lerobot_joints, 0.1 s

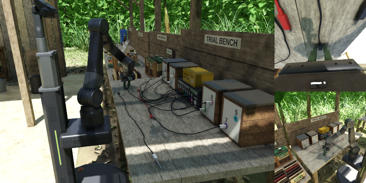R joints -54 26 98 28 42 -66, 327 382 25, -8 42 -90, -98 -19 0, 23. Torso joints 325. Base. Camera 151 -1291 512, 15 94 -30, 99 -17 -3
{"j1.pos": -53.5, "j2.pos": 26.1, "j3.pos": 97.6, "j4.pos": 27.9, "j5.pos": 41.9, "j6.pos": -65.8, "grip.pos": 21, "t1.pos": 325.1, "forward.pos": 0.0, "left.pos": 0.0, "turn_left.pos": 0.0}

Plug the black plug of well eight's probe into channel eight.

{"j1.pos": -53.6, "j2.pos": 26.5, "j3.pos": 97.8, "j4.pos": 28.2, "j5.pos": 41.2, "j6.pos": -66.1, "grip.pos": 21, "t1.pos": 325.1, "forward.pos": 0.0, "left.pos": 0.0, "turn_left.pos": 0.0}
